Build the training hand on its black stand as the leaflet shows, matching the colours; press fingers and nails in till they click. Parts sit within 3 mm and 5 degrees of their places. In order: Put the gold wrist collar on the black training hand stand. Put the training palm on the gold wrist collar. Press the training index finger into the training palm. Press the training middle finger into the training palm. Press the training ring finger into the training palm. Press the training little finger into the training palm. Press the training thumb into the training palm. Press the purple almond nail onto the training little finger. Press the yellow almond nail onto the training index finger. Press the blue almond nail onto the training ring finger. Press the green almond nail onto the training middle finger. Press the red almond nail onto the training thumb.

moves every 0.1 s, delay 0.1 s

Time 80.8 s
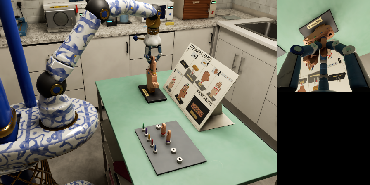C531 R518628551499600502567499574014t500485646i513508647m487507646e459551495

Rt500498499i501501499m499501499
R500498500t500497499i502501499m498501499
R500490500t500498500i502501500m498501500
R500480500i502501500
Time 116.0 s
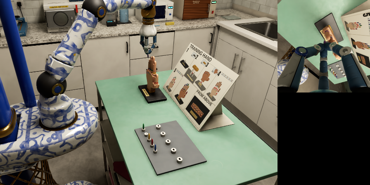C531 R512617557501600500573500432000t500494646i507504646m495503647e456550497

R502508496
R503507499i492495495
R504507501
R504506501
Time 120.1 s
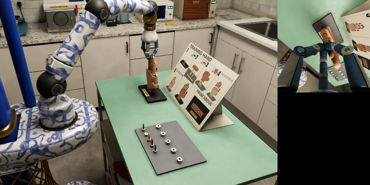C531 R514624556500600500572500431003t500491645i510505646m493503645e458552498

R498479495i502502501
R495481487m497502501
R491487475
R486495464
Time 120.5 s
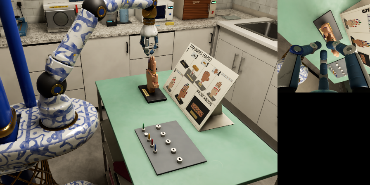C531 R512616551500600500572500431014t500485646i513508647m487507647e454547493

R482504454
R479511447500499500500
R479516443
R481517443
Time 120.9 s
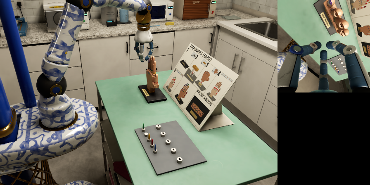C531 R505619533501600501573500432014t500485646i513508647m487507647e445539483

R484519443499500500500
R488519442
R492519441499499500500
R497519441
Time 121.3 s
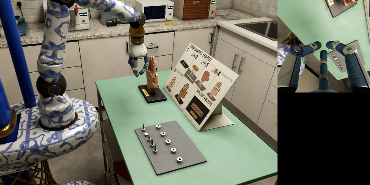C531 R498628505502600501573500432014t500485646i513508647m487507647e432532469

R501519441500499500500
R505519441
R510519441
R514519442499499499500
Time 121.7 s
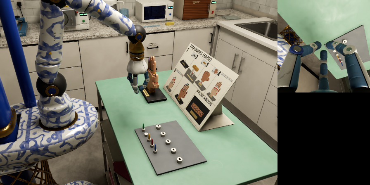C531 R500636480502600502574500433014t500485647i513508647m487507647e431531464

R516519443
R517521444
R518524447
R517527452
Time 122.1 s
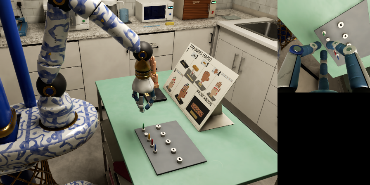C531 R506644459502600502574499433014t500485647i513508647m487507647e437532462

R513530464
R509530477
R505526488
R502519496
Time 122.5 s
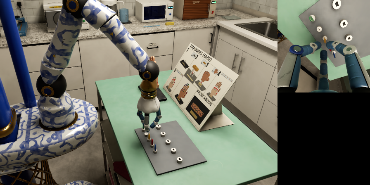C531 R510657445502600501574499433014t500485647i513508647m487507647e452538458

R500510500
hold
hold
hold
R501505500t500505500i495497500m504498500
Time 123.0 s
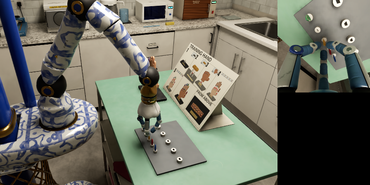C531 R510660445502600501574499433014t500485647i513508647m487507647e453539458

R502510501
R501508501t500505500i495497500m505497500
R500503500t500505500i495497500m505497500
Rt500505500i495497500m505497500
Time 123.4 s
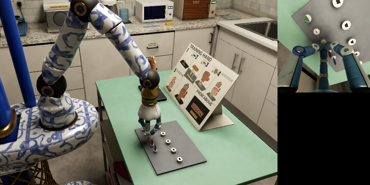C531 R511663445502600501574499433004t500490647i508505647m491505647e455540458

Rt500505500m505497499
Rt500503498i495497496m505497497
Rt500506496i490494493m509495494
Ri490494493
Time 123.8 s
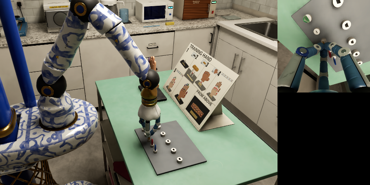C531 R511663445503600501574499433000t500493648i507504648m493504648e455540458

Ri491495494
hold
R500499500
R500494500
R500488501
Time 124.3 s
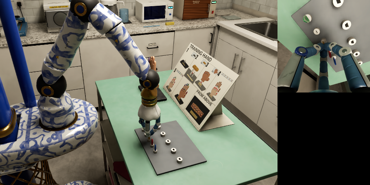C531 R511662445503600501574499433000t500493646i507504647m494503647e455540458

R500480504
R501473509
R501466523
R502463537
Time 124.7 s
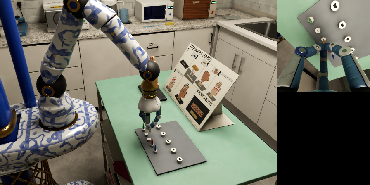C531 R511653448503600501574498433000t500493646i507504647m494503647e450537459

R503464548
R504467553
R504470557500501501500
R504472558
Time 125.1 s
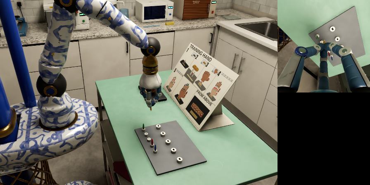C531 R512638469503600500574498433000t500493646i507504647m494503647e441534464

R504472558
R503472557500500501500
R503472558
R504473559501501501500
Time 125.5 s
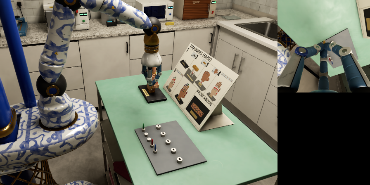C531 R514625496502600499574498433000t500493646i507504647m494503647e441534471

R504473558501501501500
R504473558
R504474556500500501500
R504477553
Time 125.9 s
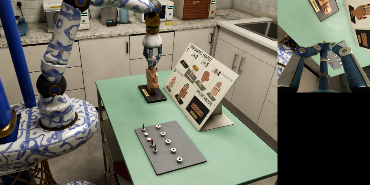C531 R516614518501600500573499432000t500493646i507504647m494503647e445537477

R504482545
R503488537501500500500
R502496526
R502504515
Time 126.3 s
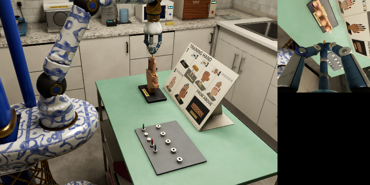C531 R517608537500600499573500432000t500493646i507504647m494503647e452544488

R501510506
R500513502
R500509500
hold
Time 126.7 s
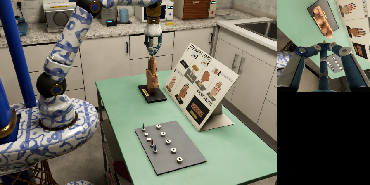C531 R517612539500600500573500432000t500493646i507504647m494503647e453544489

hold
R500500500
hold
R501503501
R503505502500501500500
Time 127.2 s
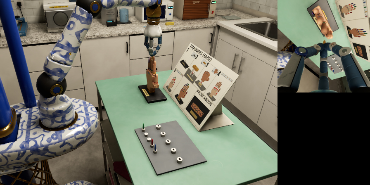C531 R517612539500600500573500432000t500493646i507504647m494503647e453544489

R504507502
R504508501
R503507501m508497495
R502506501
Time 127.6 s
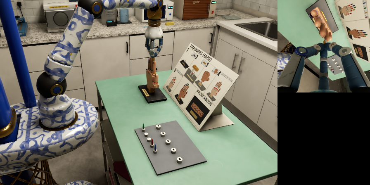C531 R519615539500600500572500431000t500493646i507504647m494503647e454546490

R502504500
R501503500
R501503499
R500503499
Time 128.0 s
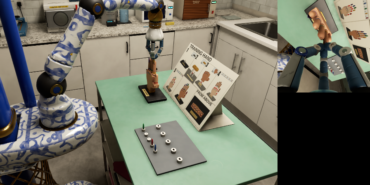C531 R520617540500600500572500431000t500493646i507504647m494504646e455546491

R501503499
R501503500
hold
hold
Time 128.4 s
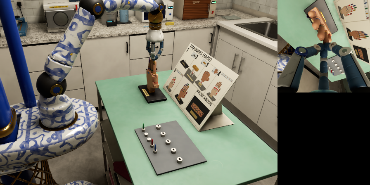C531 R520619539500600500573500431000t500493646i507504647m494504646e455546491

hold
R499503499t501509494i488493492m511495493
R499506499t501510494i486492491m512494492
R500506499t501509494
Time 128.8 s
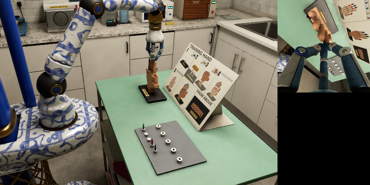C531 R520619539500600500572500431000t500494646i507504647m494503646e455546491

R501507499t501509495
R501509500t501508495
R500511500t501508495m512495493
hold
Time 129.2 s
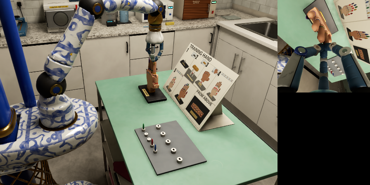C531 R520620539501600500572500431000t500494645i506504646m494503645e455546490

R501509501t500508496m513493492
R501505502
R500500502
R499496502
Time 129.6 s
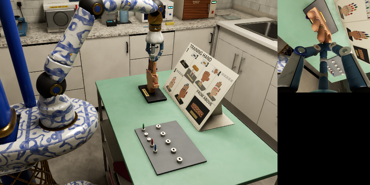C531 R520620539500600500572500431000t500494645i507504646m494503645e455546490

R500494501
R500494500
Rt500509495i485492490m512494493
hold
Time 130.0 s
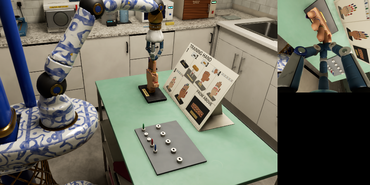C531 R520619539500600500573500431000t500493645i507503647m495502646e455546491

hold
R500501500t500505498i492496496m506497497
R500503500t500501500i499500500m500500499
Rt500499500i501500500m499500500
Rt500498499i501501499m499501499
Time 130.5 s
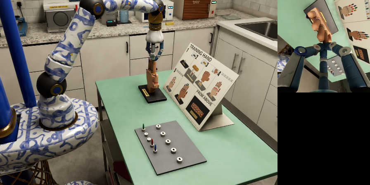C531 R520619539500600500572500431000t500493646i508504647m494503646e455546491

Rt500498499i502501499m499501499
R500499500t500497500m498501500
R500493500t500495501i505503500m495504501
R499486499t500495501
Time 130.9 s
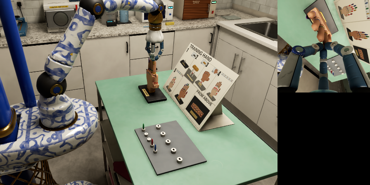C531 R520618539500600500572500431006t500489646i510506646m491504646e455546491

R499487493i503502500m496503501
R500492485
R500500470
R499507457t500499500
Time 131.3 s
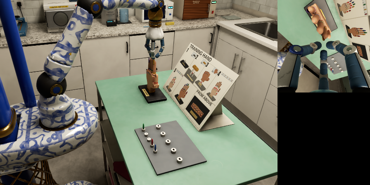C531 R519615535500600500573500431014t500485646i513507646m487507647e454545489

R498513446
R498517440500499500500
R499520436
R499520436
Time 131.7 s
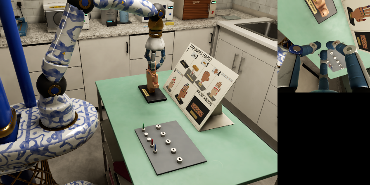C531 R519621512501600501573500432014t500485646i513507646m487507647e448538478

R498520437499500499500
R498520437
R498520436500499499500
R499520437
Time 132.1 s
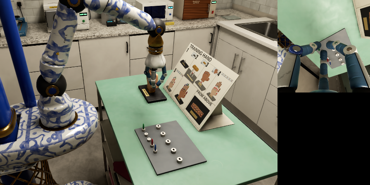C531 R518630485502600501573499432014t500484646i513507646m487507647e444535470

R499520438
R499520438499499499500
R499520437
R498521437
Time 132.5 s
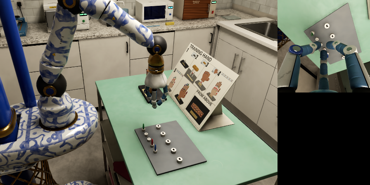C531 R517639455503600501574499433015t500484646i513507646m487507647e445535462

R498525440
R499529445
R499531458e520511481
R499532471
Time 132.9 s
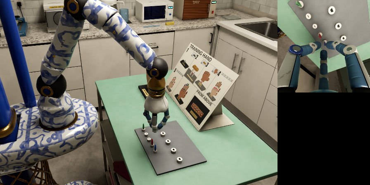C531 R516649434502600501574499433015t500484646i513507646m487507647e451538456

R500527485
R501521495
R500512500
hold
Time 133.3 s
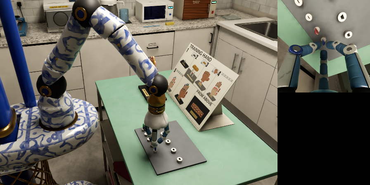C531 R516661429502600501574499433015t500484646i513507646m487507647e459542451

hold
R500499500
R500500500t500502500i498499500m503499500
R500504500t500504500i496498500m504498500
R500508500i496498500m505497500
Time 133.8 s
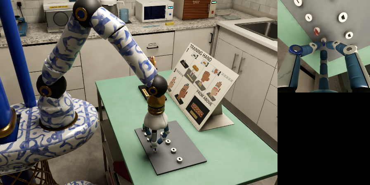C531 R516661429503600500574498433012t500486646i513507646m488507647e459543451

R500506499t500504500i496498500m505497500
Rt500504500i496498500m505497500
Rt500504501i496498500m505497500
Rt500504501i495497500
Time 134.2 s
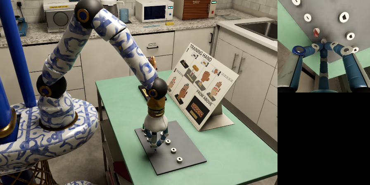C531 R516663428503600500574498433002t500491646i508505647m494504647e460543451

Rt500501499i498499499m503498498
Rt500504497i494496496m507496495
Rt500506495i491495493m510494493
Rm508495495
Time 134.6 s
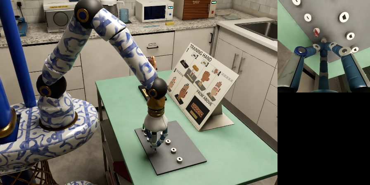C531 R516663428503600500574498433000t500492646i507504647m495503647e460543451

Rt500506497i492496495
R500499500m508496496
R500494500
R500488501
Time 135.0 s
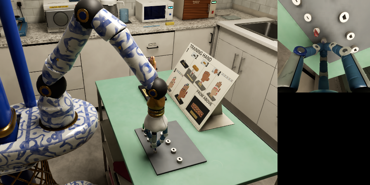C531 R516663428503600500574498433000t500492646i507504646m495502646e460543451

R500480504
R499473510
R499467523
R499464538
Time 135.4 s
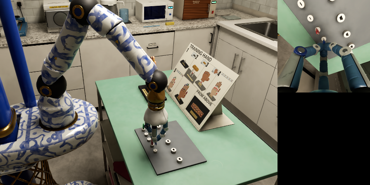C531 R516655430503600500574498433000t500492646i507504646m496502647e455540453

R499466549
R498469555
R498473558
R498474559
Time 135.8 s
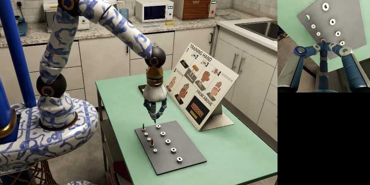C531 R516641449503600500574498433000t500492646i507504646m496502647e445535460

R499474559
R499475559501501501500
R499475560
R498475560500501502500
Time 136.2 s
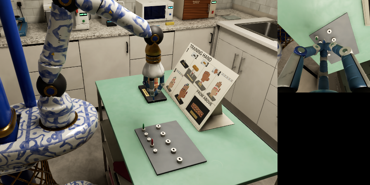C531 R515628477503600500574498432000t500492646i507504646m496502647e439533466

R498475559
R499475559
R499474559
R498475559
